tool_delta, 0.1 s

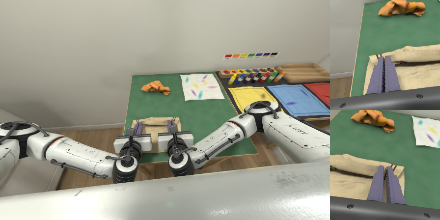R 30 484 268, -6 54 84, 100 0 8, 8. L -125 485 257, -7 55 84, 100 0 8, 3. Base. Head -6 54. Camera 1322, 0 81 58, 100 0 0

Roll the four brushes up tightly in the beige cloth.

R491501501500500500498 L492499501500500500501 B500500500 E499500
